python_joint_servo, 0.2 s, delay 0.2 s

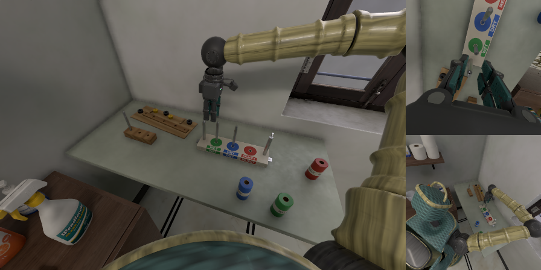R joints 130 46 59 117 -66 -78 4, 636 -177 1081, 1 1 -100, -84 55 -1, 32. Torso joints 612. Base. Head -13 44. Camera 130 -21 1465, 71 -17 -69, -23 -97 0
arm.servo_j([2.276, 0.807, 1.028, 2.044, -1.156, -1.359, 0.076])
arm.gripper.move(0.032)
torso.move(0.612)
base.move(0.000, 0.000, 0.000)
head.move(-0.234, 0.760)

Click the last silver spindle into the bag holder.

arm.servo_j([2.240, 0.631, 1.081, 1.918, -1.095, -1.351, 0.113])
